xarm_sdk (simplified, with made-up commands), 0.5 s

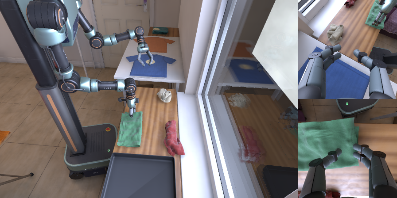R 370 -189 28, 1 2 -100, 22 97 2, 28, tips 0 -23 146, 12 22 147, -12 22 147. L 528 123 211, 11 -63 -77, -99 -16 0, 30, tips 0 24 146, 12 -23 147, -12 -23 147. Base. Camera 310 -978 846, 16 73 -66, 98 -20 1
right.set_servo_cartesian([369.6, -189.2, 28.3, 178.8, 0.0, 167.1])
right.set_gripper_position(186)
right.move_thumb(0.0, -22.9, 145.8)
right.move_index(11.5, 21.6, 146.6)
right.move_middle(-11.5, 21.8, 147.0)
left.set_servo_cartesian([527.9, 122.7, 210.8, -179.9, -40.0, -80.7])
left.set_gripper_position(203)
left.move_thumb(0.0, 24.1, 145.7)
left.move_index(11.5, -23.1, 146.7)
left.move_middle(-11.5, -22.9, 146.8)
base.move(0.0, 0.0, 0.0)

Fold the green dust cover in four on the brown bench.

right.set_servo_cartesian([369.7, -189.5, 16.3, 178.4, -0.1, 167.4])
right.set_gripper_position(189)
right.move_thumb(0.0, -23.0, 145.7)
right.move_index(11.5, 22.5, 146.6)
right.move_middle(-11.5, 21.9, 146.9)
left.set_servo_cartesian([527.8, 123.0, 210.8, -179.9, -40.0, -80.7])
left.set_gripper_position(204)
left.move_thumb(0.0, 24.2, 145.7)
left.move_index(11.5, -23.3, 146.7)
left.move_middle(-11.5, -23.0, 146.8)
